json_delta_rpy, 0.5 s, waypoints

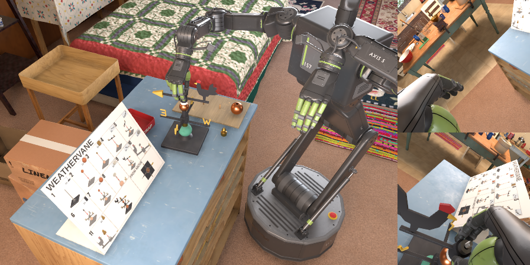R 506 -274 229, -3 9 -100, 88 48 1, 19, tips 15 29 124, 24 62 126, 6 63 125, -10 40 61, -21 39 55. L 383 179 389, 0 0 -100, -95 -31 0, 96, tips 15 12 123, 21 -106 124, 4 -106 125, -13 -107 122, -28 -104 102. Base. Camera 1077 638 1059, -42 -59 -69, -81 58 -1

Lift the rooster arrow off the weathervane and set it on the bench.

{"right": {"position": {"x": -0.6, "y": 0.0, "z": 56.5}, "rotation": {"roll": 0.0, "pitch": 0.1, "yaw": 0.0}, "grip": 0.03, "thumb": {"thumb_x": 2.0, "thumb_y": 19.1, "thumb_z": -5.9}, "index": {"index_x": -1.9, "index_y": -10.3, "index_z": -3.5}, "middle": {"middle_x": -0.7, "middle_y": -11.5, "middle_z": -4.4}, "ring": {"ring_x": 0.1, "ring_y": 0.9, "ring_z": -4.8}, "little": {"little_x": -0.3, "little_y": 1.1, "little_z": -3.5}}, "left": {"position": {"x": 0.0, "y": -0.3, "z": 0.1}}, "base": {"forward": 0.1, "left": -0.1, "turn_left": 0.0}}
